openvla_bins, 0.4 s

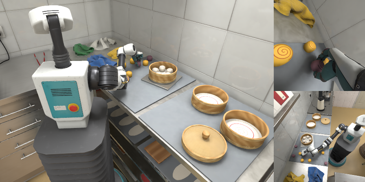R 11 -234 1563, 26 74 62, 25 -67 70, 36, tips 15 20 124, 24 71 125, 7 70 125, -10 42 59, -22 41 53. Base. Camera 759, 1 -82 -58

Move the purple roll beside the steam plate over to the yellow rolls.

128 129 129 128 128 128 56 128 124 129 128 129 128 128 129 128 128 128 128 128 128 128 128 128 128
